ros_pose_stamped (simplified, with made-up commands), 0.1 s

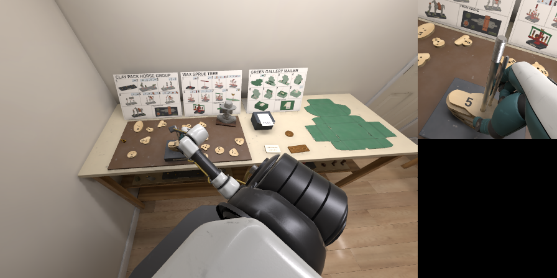R 495 -286 98, 30 36 -88, 76 -65 0, 25, tips 15 18 125, 15 71 126, 7 45 63, -10 43 57, -22 42 51. Base. Head -45 50. Camera 45 -59 694, 45 -45 -77, -71 -71 0
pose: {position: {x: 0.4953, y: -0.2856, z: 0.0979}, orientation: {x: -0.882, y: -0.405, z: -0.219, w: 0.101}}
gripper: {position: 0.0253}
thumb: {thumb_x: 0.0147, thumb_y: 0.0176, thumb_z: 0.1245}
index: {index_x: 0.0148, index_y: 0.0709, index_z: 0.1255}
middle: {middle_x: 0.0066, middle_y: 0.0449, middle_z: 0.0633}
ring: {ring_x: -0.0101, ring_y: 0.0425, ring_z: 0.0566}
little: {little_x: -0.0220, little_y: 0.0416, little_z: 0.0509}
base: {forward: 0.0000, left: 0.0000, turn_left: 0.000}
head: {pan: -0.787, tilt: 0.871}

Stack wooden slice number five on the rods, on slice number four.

pose: {position: {x: 0.4952, y: -0.2856, z: 0.0982}, orientation: {x: -0.882, y: -0.405, z: -0.218, w: 0.100}}
gripper: {position: 0.0293}
thumb: {thumb_x: 0.0147, thumb_y: 0.0136, thumb_z: 0.1245}
index: {index_x: 0.0149, index_y: 0.0749, index_z: 0.1255}
middle: {middle_x: 0.0066, middle_y: 0.0444, middle_z: 0.0634}
ring: {ring_x: -0.0102, ring_y: 0.0427, ring_z: 0.0565}
little: {little_x: -0.0218, little_y: 0.0416, little_z: 0.0522}
base: {forward: 0.0001, left: 0.0001, turn_left: 0.000}
head: {pan: -0.786, tilt: 0.872}
